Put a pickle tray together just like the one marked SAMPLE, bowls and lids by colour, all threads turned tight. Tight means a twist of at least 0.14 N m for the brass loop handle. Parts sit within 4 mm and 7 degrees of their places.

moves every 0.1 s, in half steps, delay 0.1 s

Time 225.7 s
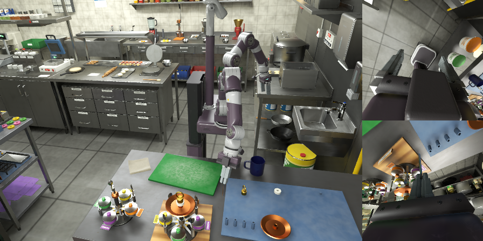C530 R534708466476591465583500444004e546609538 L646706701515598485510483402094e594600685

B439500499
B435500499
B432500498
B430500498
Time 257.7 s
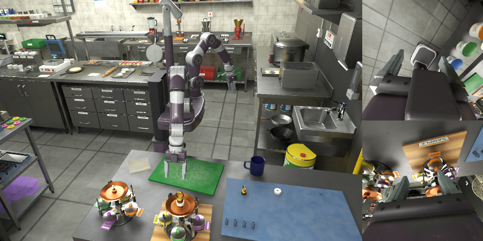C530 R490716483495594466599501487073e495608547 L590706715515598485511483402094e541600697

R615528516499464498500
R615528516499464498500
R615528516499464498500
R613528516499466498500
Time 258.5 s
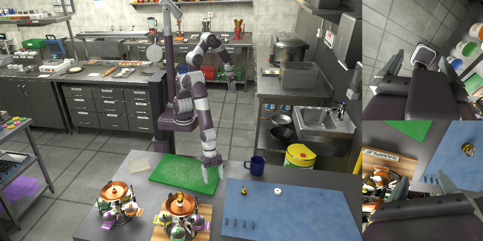C530 R537728489512594468593501537073e516617542 L590706715515598485511483402094e541600697

R613528521499470498500
R615528520499470498500
R615528520499472498500
R614526518499472498500
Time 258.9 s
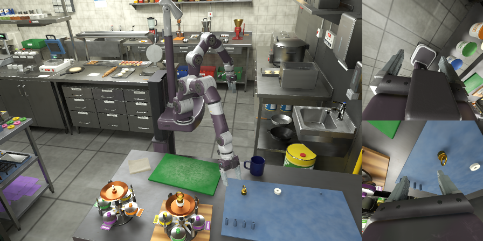C530 R561735492518594471583501556073e529624541 L590706715515598485511483402094e541600697

R612526519499474498500
R612526519499476498500
R612526519499476498500
R610522519499476498500
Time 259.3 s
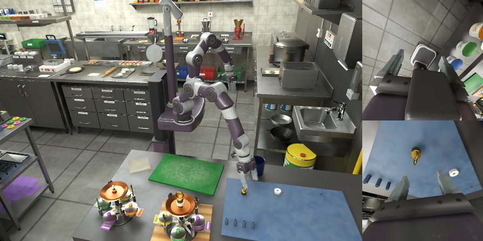C530 R585741495523594475571501570073e542634542 L590707715515598485511483402094e541600697

R608520518501478496500
R599518516501482496500
R586516516499484498500
R566510512499488498500
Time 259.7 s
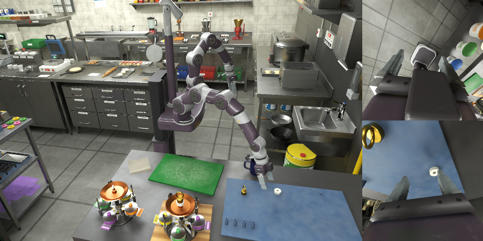C530 R607745498527594479560500580073e552646543 L590707715515598485511483402094e541600697

R547506509499492498500
R525502505
hold
hold
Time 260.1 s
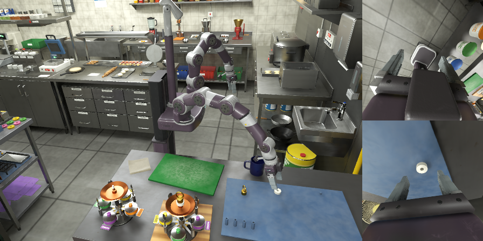C530 R615747500528594481556500583073e554650544 L590707715515598485511483402094e541600697

hold
hold
hold
R498498499
R496498499
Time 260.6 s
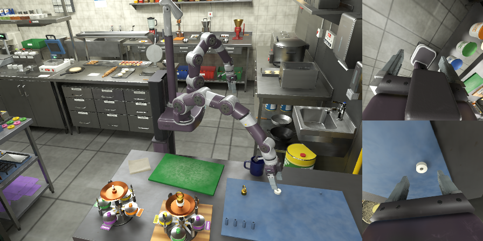C530 R615747500528594480556500583073e554650544 L590707715515598485511483402094e541600697

hold
hold
R498498501
R500500500500500500472
R505510496
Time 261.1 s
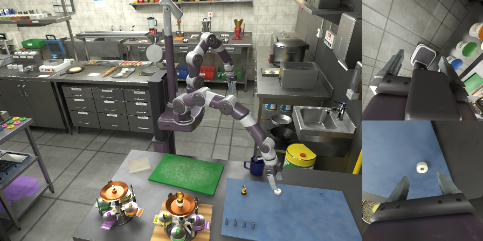C530 R615747499528594481556500583071e554650544 L590707715515598485511483402094e541600697

R510522493
R510534493
R509538495
R506532498
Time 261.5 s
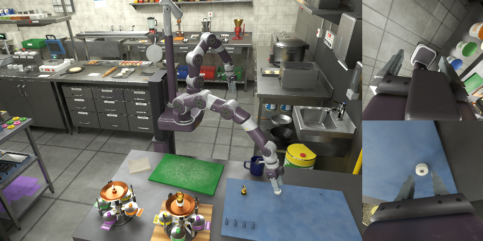C530 R618754498528594481556500583045e556658542 L590707715515598485511483402094e541600697

R502522499
R500512500
R498506501
R498504501
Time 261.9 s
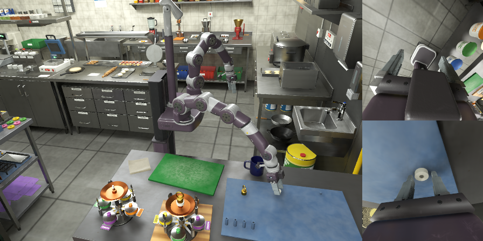C530 R618758498528594481556500583045e556662542 L590707715515598485511483402094e541600697

hold
hold
R498498501500500500460
R498498501500500500460
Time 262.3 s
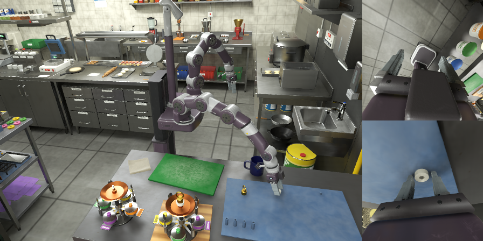C530 R618758498528594481556500583045e556663542 L590707715515598485511483402094e541600697

R498498501499500498460
R498498501499500498490
R498498501500500500490
R498498501500500500490
hold
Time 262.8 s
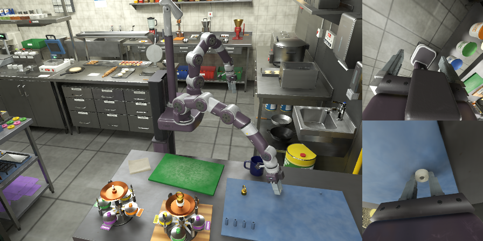C530 R618758498529594480556500583032e556663542 L590707715515598485511483402094e541600697

hold
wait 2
R498484501
R494472500
R479466498500502500500
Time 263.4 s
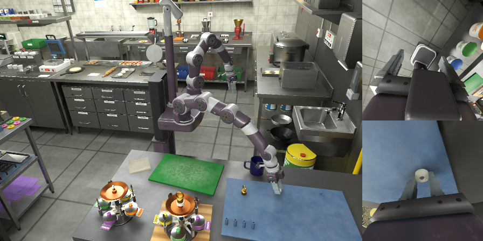C530 R618756498529594480556500583032e556660542 L590707715515598485511483402094e541600697

R457466494500506500500
R434464490501510502500
R417460489501514502500
R404456485502518501500
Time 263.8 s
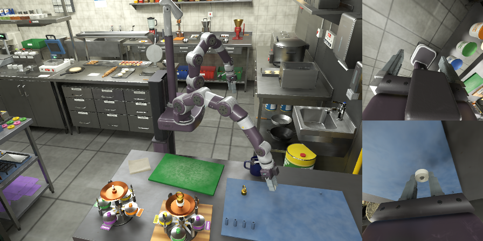C530 R606748496528593478562500579032e550647541 L590707715515598485511483402094e541600697

R397456483502520501500
R395456483501520502500
R393458484501522502500
R391458485501522502500
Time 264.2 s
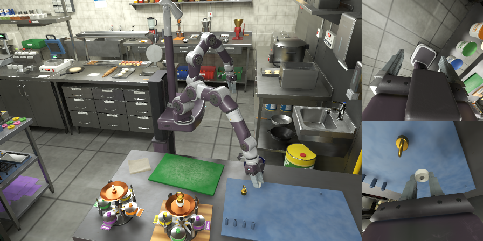C530 R584739492525594475573500569032e538632540 L590707715515598485511483402094e541600698

R390458483501524502500
R390460483501526502500
R390460483501526502500
R390460483501526502500
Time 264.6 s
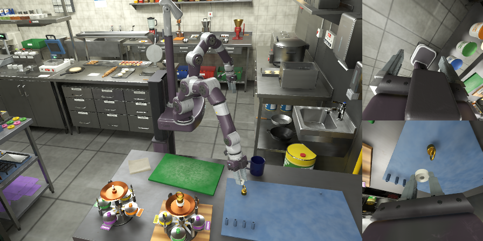C530 R561730489520593470584500554032e525621542 L590707715515598485511483402094e541600698

R389462483502528501500
R388462481501530502500
R388462481501530502500
R389462483501532502500
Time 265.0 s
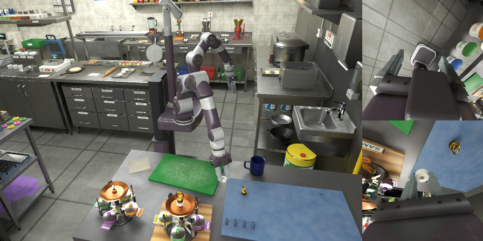C530 R538722485513594468593499536032e513613544 L590706715515598485511483402094e541600698

R389462483501532502500
R386464482501532502500
R386466482501534502500
R386464482501534502500
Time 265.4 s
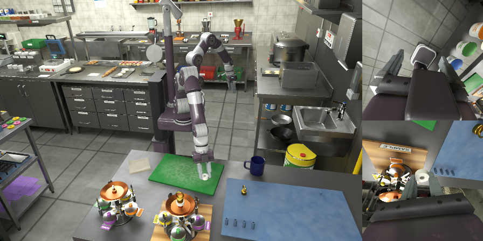C530 R514714482505594466599499513032e502608547 L590706715515598485511483402094e541600698

R386464482501534502500
R387466484501534502500
R387468484501534502500
R384468482499532502500
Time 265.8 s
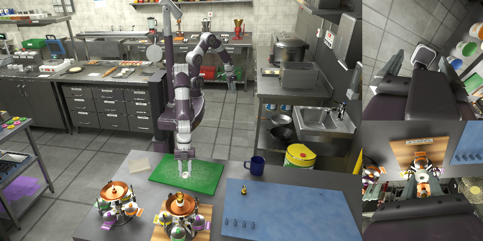C530 R490707478497594466599499488032e493605549 L590706715515598485511483402094e541600698

R387470484499532502500
R387472484501532502500
R385474484501530502500
R385476484501528502500
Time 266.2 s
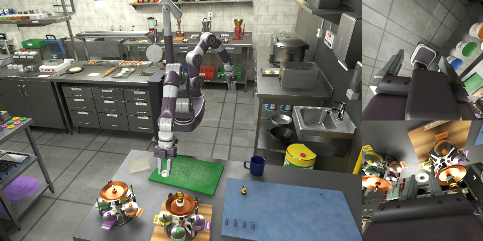C530 R466702475489594468594499467032e485605548 L590706715515598485511483402094e541600698

R384476482501528502500
R386478482499528502500
R387482484499526502500
R387488484499524502500
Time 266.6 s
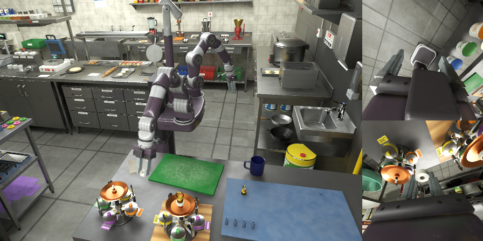C530 R442697472483594470586500449032e475609545 L590706715515598485511483402094e541600698

R385492484499522502500
R385502484500520500500
R389514485500520500500
R404530487499518502500
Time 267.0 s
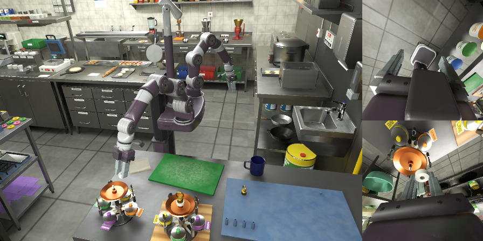C530 R418698468479594474577499437032e463618539 L590706715515598485511483402094e541600698

R428542490499514502500
R457542494499510502500
R479538498499506502500
R494522500
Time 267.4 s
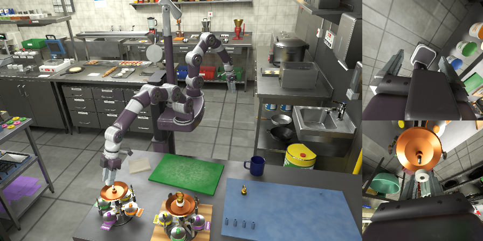C530 R407707467477594475572500431032e457627535 L590706715515598485511483402094e541600698

hold
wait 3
R502498501
R505498503
hold
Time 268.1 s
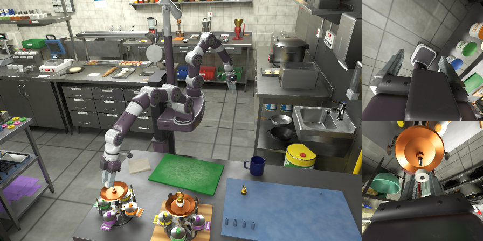C530 R407708467476594475572500431032e457628535 L590706715515598485511483402094e541600698

hold
hold
R509498508
R512502513
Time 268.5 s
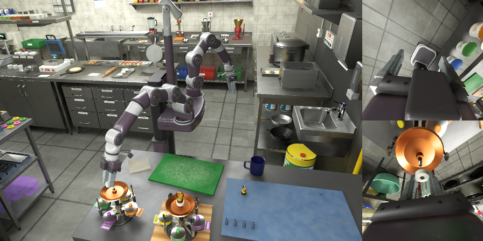C530 R408709467476594475572500431032e457627535 L590706715515598485511483402094e541600698

R512504513
R512506513
R509506508
R506506505
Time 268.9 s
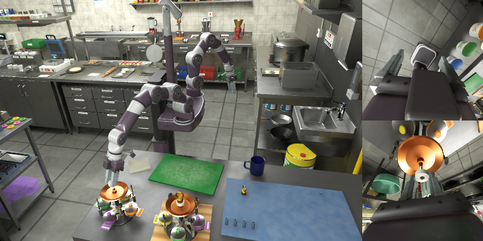C530 R410710469476594475572500431032e458625536 L590706715515598485511483402094e541600697

R502508501
R501512502
R501512502
R501510502
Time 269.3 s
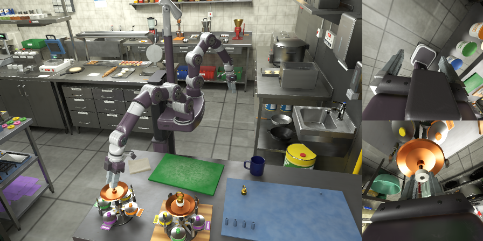C530 R410713470476594475572500431032e458627536 L590706715515598485511483402094e541600698

hold
hold
hold
R502504501
R502510501
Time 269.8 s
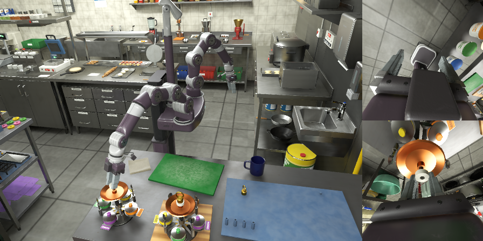C530 R410714469476594475572500431032e457627535 L590706715515598485511483402094e541600698

R501512502
R501510502
hold
hold
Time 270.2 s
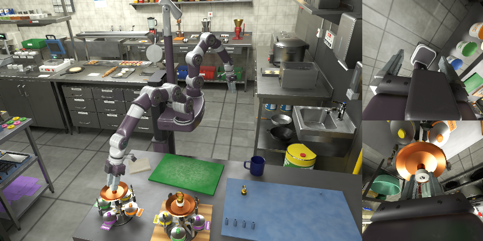C530 R410717470476594475572500431032e457629535 L590706715515598485511483402094e541600698

hold
R502506501
R501512502
R501510502
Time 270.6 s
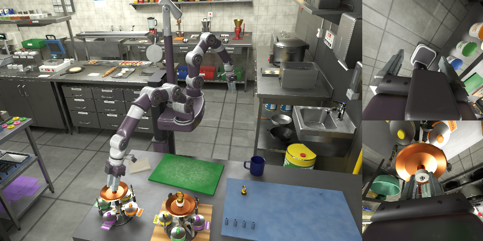C530 R410718470476594475572500431032e457629534 L590706715515598485511483402094e541600698

R502506501500500500511
R502502501
hold
hold
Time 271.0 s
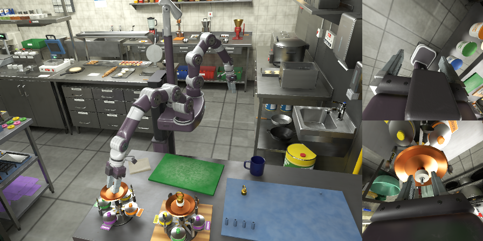C530 R410719470476594475572500431043e457630534 L590706715515598485511483402094e541600698

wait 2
R504486505
R509474508
R516462512
R527456515500498500504
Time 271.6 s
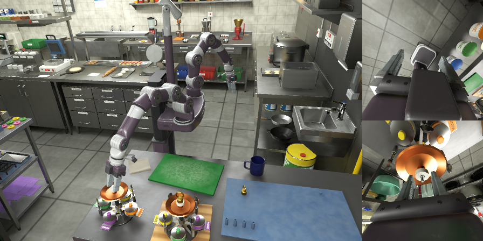C530 R411716470476594475572500431043e458626536 L590706715515598485511483402094e541600697

R553460518501494498500
R581472520503492497500
R600486520505490496500
R608498520505488496500
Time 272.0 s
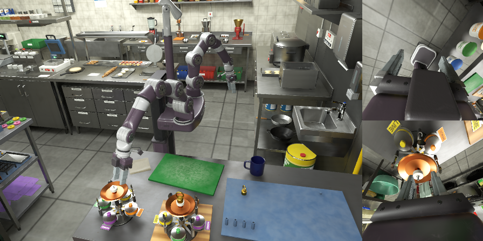C530 R424709474478594475575500434043e467617540 L590706715515598485511483402094e541600697

R610508519505486494500
R610512519505486494500
R610516519507486494500
R610520519507484494500
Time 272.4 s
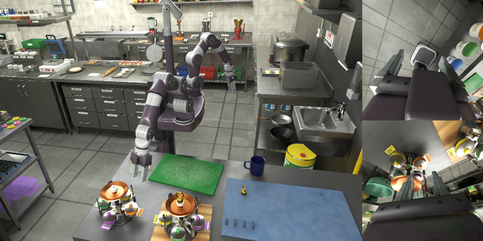C530 R447710478483596476581500441047e477612543 L590706715515598485511483402094e541600697

R610522517507482496500
R608522520509482495500
R608524520508482493500
R608526520507482494500
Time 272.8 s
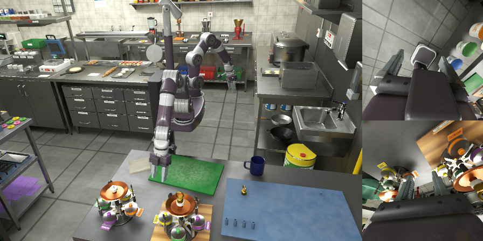C530 R470715481488597479588501452047e487611542 L590706715515598485511483402094e541600697

R608526518507480496500
R608526518509478495500
R608526520509478495500
R608526520507478496500
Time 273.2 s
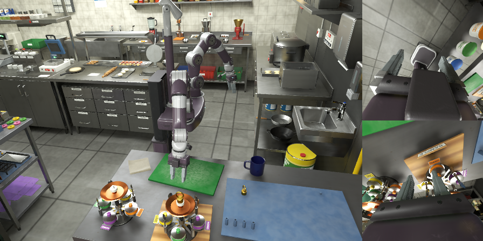C530 R493721485493598484594501466047e497612541 L590706715515598485511483402094e541600697

R608528518507478496500
R608528518507478496500
R608528518509478495500
R608526520509478495500
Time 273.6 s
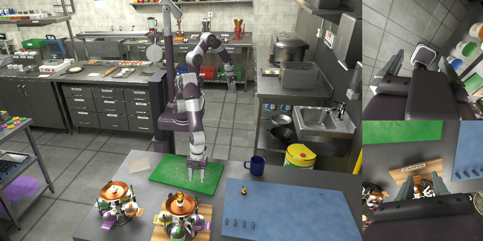C530 R515727488497599488598501481047e508616538 L590706715515598485511483402094e541600697

R606526520507478496500
R606526519506478498500
R606528520508478498500
R606526520508478498500
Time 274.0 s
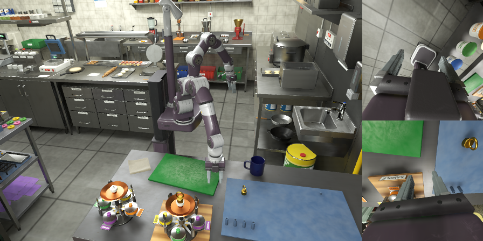C530 R538732492499600493600501497047e521623536 L590706715515598485511483402094e541600697

R606524519506478498500
R603524517506478498500
R593520516505482496500
R580516516503488497500
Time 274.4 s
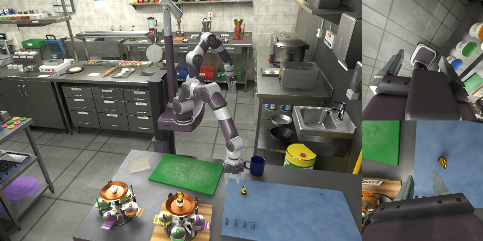C530 R560738496499600498599501513047e533631536 L590707715515598485511483402094e541600697

R562512513501492498500
R543508510501494498500
R523502506
hold
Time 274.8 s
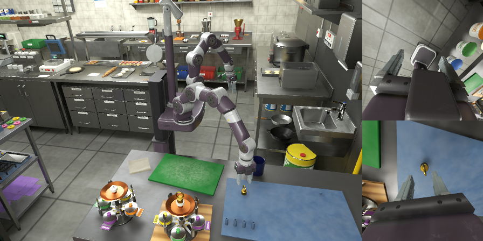C530 R572740498500600500598500518047e539635536 L590707715515598485511483402094e541600697

R500498500
hold
hold
hold
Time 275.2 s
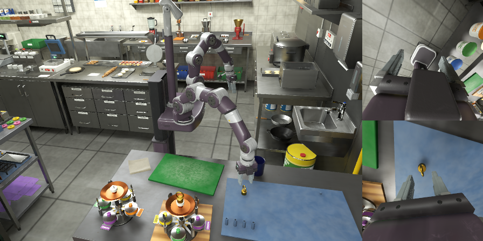C530 R573740498500600500598500518047e539636536 L590707715515598485511483402094e541600698

R496498501
hold
hold
hold
R498514501500500500472
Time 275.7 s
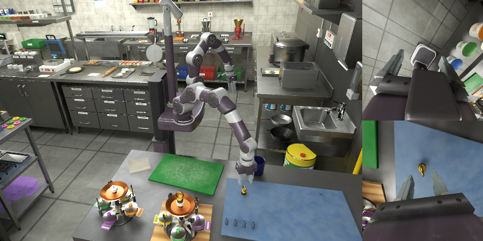C530 R572740498501600500598500518047e539635536 L590706715515598485511483402094e541600698

R498528499
R498538499
R498542501
R499534502
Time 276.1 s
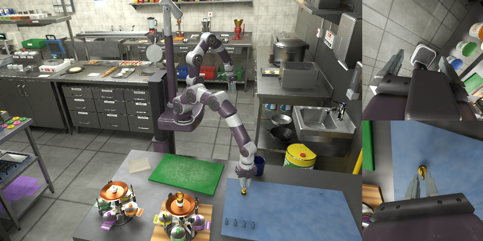C530 R572748497500600500598500518019e540641535 L590706715515598485511483402094e541600697

R499522502
R499512502
R498506501
R498504501
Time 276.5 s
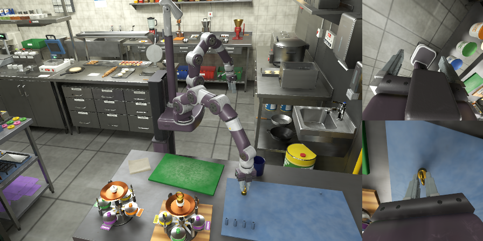C530 R572752497500600500598500519019e541644534 L590706715515598485511483402094e541600697

hold
R498500501
R498498501500500500481
hold
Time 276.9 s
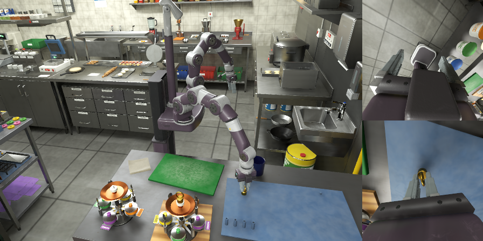C530 R572753497500600500598500518007e541644534 L590707715515598485511483402094e541600698

hold
hold
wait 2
R498496501 L498496501
R498486501e502488499 L498488501e500488500
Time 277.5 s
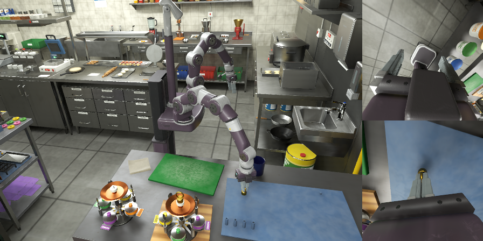C530 R572753497500600500598500518005e541644534 L590706715515598485511483402094e541600697

R499472502e502474499 L498474501e502474501
R499460502e502464499 L499462502e502462501
R498452501e502456501 L497454503e498458499
R498442501e501450502 L497444503e494454495
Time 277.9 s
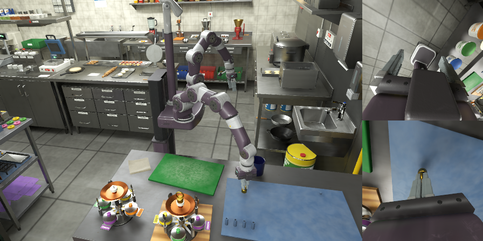C530 R572746497500600500598500518005e541637534 L590700715515598485511483402094e541593697

R498446501e501452502 L498448501e498454499
R499452502e502456501 L498452501e500454500
R499454502e502458499 L498456501e502456501
R500450500e502454499 L499454502e500456500
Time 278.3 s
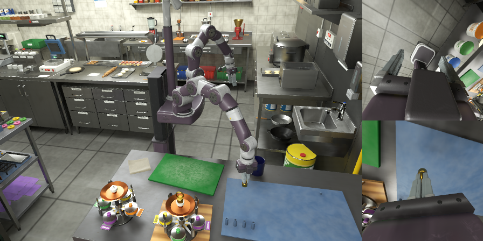C530 R572736497500600500598500518005e540626534 L590689715515598485511483402094e540583697

R498452501e502456499 L499456502e500456500
R496456501e502458499 L499456502e502456501
R498456501e502458499 L496456501e502456501
R498450501e501456502 L496452501e500454500
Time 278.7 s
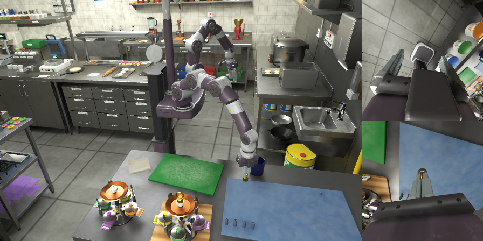C530 R572726497500600500598500518005e540617534 L590680715515598485511483402094e540573697

R499454502e501458502 L498456501e500456500
R499456502e502458499 L499458502e502458499
R499458502e502460499 L499460502e502460501
R498464501e502466499 L498466501e505462503
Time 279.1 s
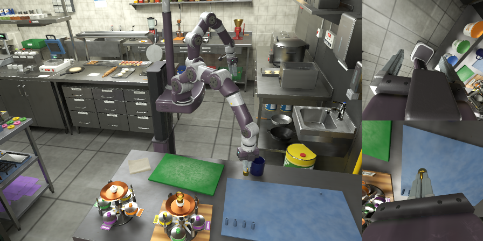C530 R572716497500600500598500518005e541607534 L590670715515598485511483402094e540564697

R498476501e503476497 L498478501e506472505
hold
hold
hold
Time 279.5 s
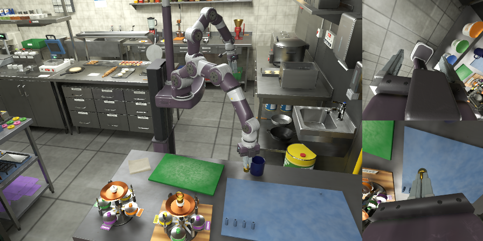C530 R572713497500600500598500518005e541604533 L590667715515598485511483402094e541560698

hold
hold
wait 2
B498500500
B497500500
